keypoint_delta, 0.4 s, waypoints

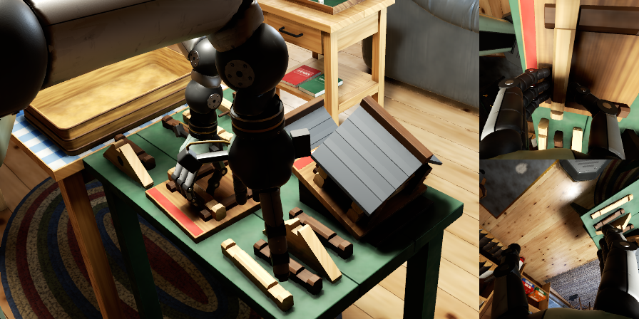R -16 520 601, 0 100 0, -16 0 99, 126, tips 0 -75 145, 23 74 147, 0 74 147, -23 74 147. L -169 828 1089, -16 98 -8, 80 17 58, 30, tips 0 25 145, 23 -23 147, 0 -23 147, -23 -23 147. Base. Camera 1680, -6 57 82, 99 10 0

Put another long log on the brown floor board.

R500500500500500500500500500 L508467481524504517483497487t500513500i500488500m500488500r500487500 B500500500
